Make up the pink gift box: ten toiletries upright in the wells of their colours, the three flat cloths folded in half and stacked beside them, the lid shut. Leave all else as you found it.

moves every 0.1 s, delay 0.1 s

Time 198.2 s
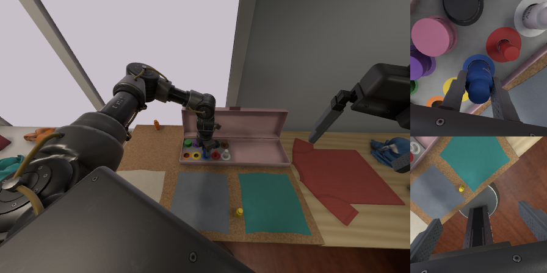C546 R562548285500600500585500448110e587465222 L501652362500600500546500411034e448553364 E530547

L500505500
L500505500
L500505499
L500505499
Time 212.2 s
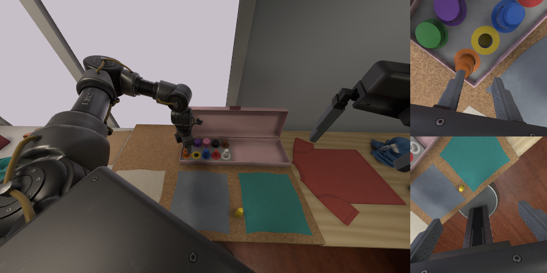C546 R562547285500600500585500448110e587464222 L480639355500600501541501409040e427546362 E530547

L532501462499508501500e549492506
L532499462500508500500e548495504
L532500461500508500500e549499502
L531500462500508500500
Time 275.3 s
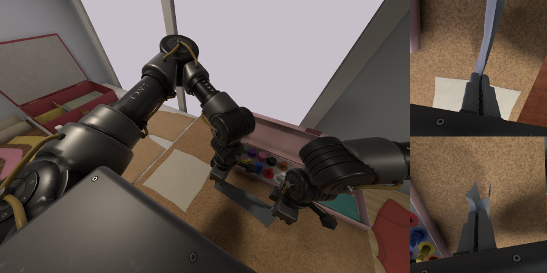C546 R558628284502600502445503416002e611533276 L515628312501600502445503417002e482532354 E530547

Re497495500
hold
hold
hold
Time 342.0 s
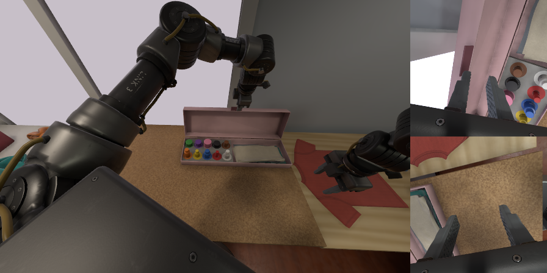C546 R602616301501599510494510401059e633522248 L542599397502591541495541409024e486519348 E530547

R500497493 L499510514
R500497495499500500500 L500510508
L500506503
R500499498 L500502501
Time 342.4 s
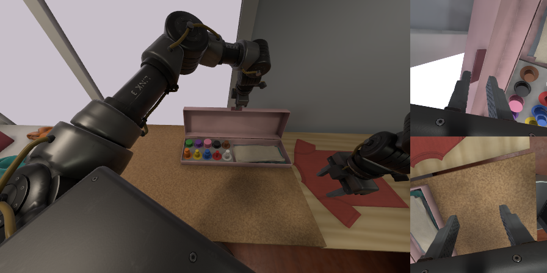C546 R602615299501600509494509401059e633522246 L542603401502591542494542410024e487523349 E530547

hold
hold
hold
L500502501
L500505503
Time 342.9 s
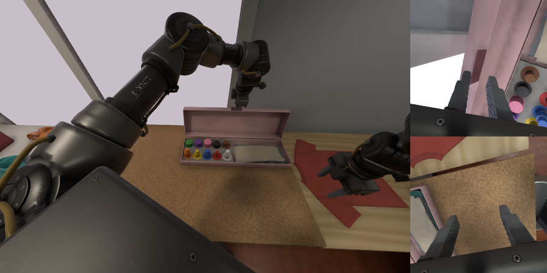C546 R602615298501600509494509401059e634521246 L542603401502591542494542410024e487523349 E530547

L500508504
L500509504
L500510504
L500509504
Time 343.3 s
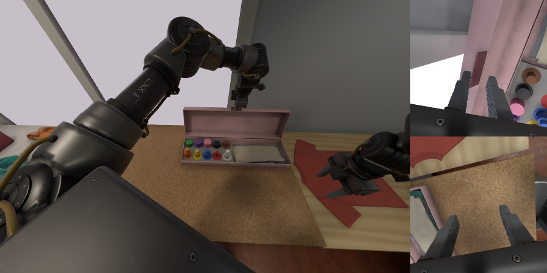C546 R602615298501600509494509401059e634521246 L542606403502591542494542410024e488526349 E530547

L500508504
L500507504
L500505503
L500504502
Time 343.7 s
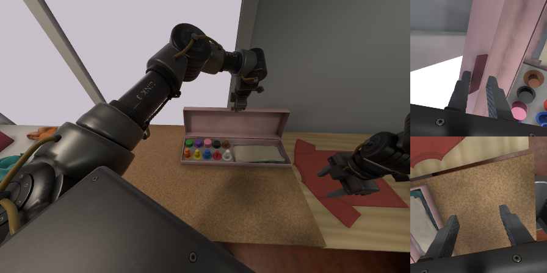C546 R602615298501600509494509401059e634522246 L542610404502591542494542410024e489528350 E530547

hold
hold
hold
hold
L499499498
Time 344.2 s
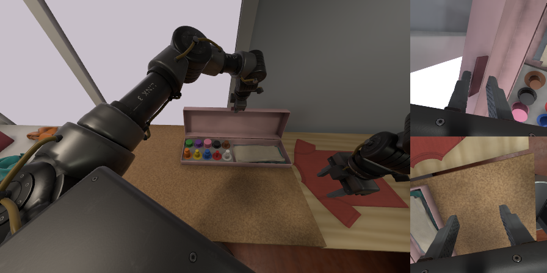C546 R602615298501600509494509401059e634522246 L542610405502591542494542410024e489529350 E530547

L499499495501500499500
L500498494
L500498493
L500498493501500500500
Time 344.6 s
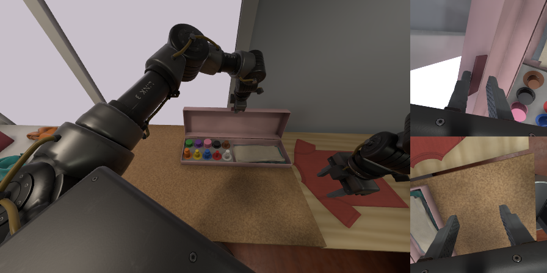C546 R602615298501600509494509401059e634522246 L542610403503590543495543410024e487528350 E530547

R500500500 L500498494
L500499494501500499500
L500499494
L499499493
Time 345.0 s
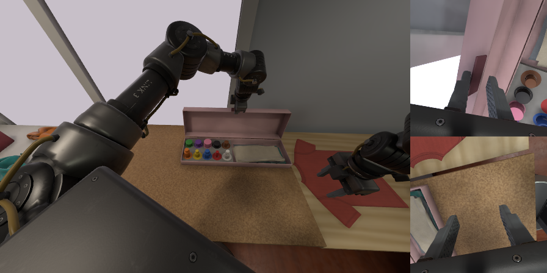C546 R602615299501600509494509401059e634522246 L542609400504589545495545411025e485526351 E530547

L499499494500501500500
L499499494501501500497
L499499494
L499499493501500499497
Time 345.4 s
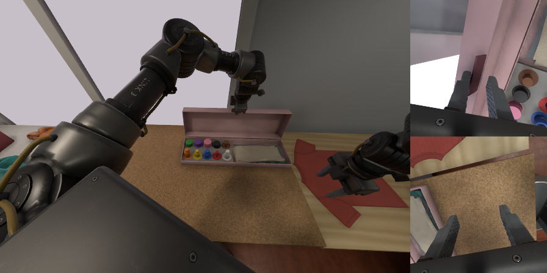C546 R602615299501600509494509401059e633522246 L542609398504589546494546411022e484525351 E530547

L500500495
hold
hold
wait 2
L500500496e501496498
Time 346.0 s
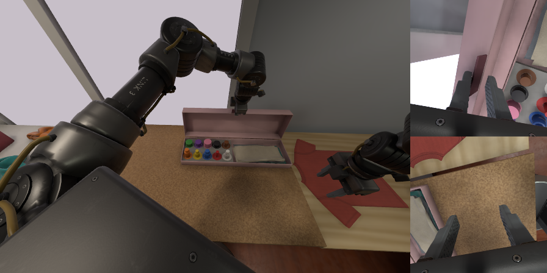C546 R602615299501600509494509401059e634522246 L542609397505589546495546411022e484525351 E530547

L500500493501500500500
L499499488502501499500
L499499485502501499500
L499499482503500499500
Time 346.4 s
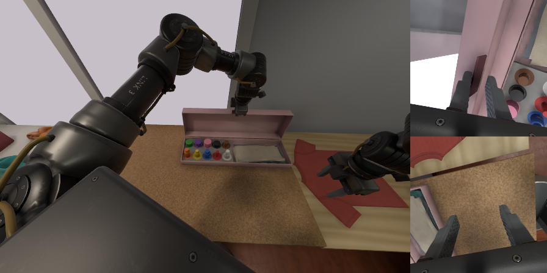C546 R602614299501600509494509401059e633521246 L542608393506588548495548412022e482523351 E530547

L499500481503500498497
L499501480503501498500
L499502481503501499496
L499503481503501499500
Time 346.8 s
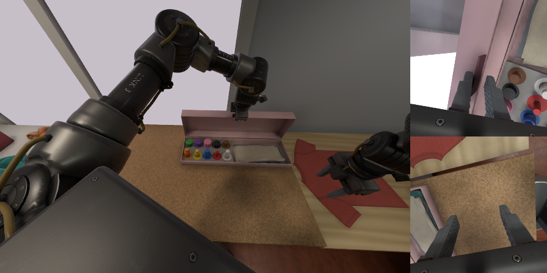C546 R602614299501600509494509401059e633521246 L541609386508585551495552415017e482521351 E530547

L500504481503501498500
L499504481503501498500
L499505481503501499500
L499506482503501499500e509499496
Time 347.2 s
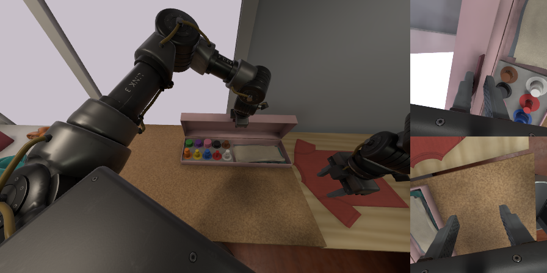C546 R602614299501600509494509401059e634521246 L541610378511583555495556417017e483521350 E530547

L500507482503501499500
L500507483503501499500
L499508483503501499500
L499508484504501498500
